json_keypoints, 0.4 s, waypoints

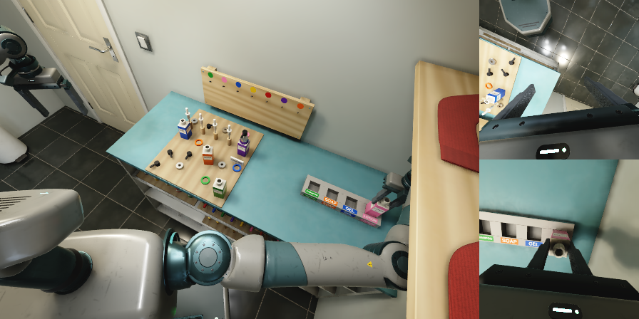R 245 -912 113, 0 0 -100, -55 -84 0, 45. L 640 288 307, 0 0 -100, 0 100 0, 128. Base. Camera -26 -279 894, 56 -9 -82, -11 -99 4
{"right": {"points": [244.4, -911.9, 232.7, 262.4, -884.7, 112.7, 226.7, -939.2, 112.7]}, "left": {"points": [640.4, 288.2, 427.0, 640.1, 362.3, 307.0, 640.2, 214.3, 306.9]}, "base": [0.0, 0.0, 0.000]}

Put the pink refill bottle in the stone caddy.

{"right": {"points": [244.4, -911.1, 220.2, 260.9, -886.4, 100.2, 228.4, -935.9, 100.2]}, "left": {"points": [640.0, 288.4, 427.1, 639.8, 362.4, 307.1, 640.0, 214.4, 307.1]}, "base": [0.0, -0.1, 0.000]}
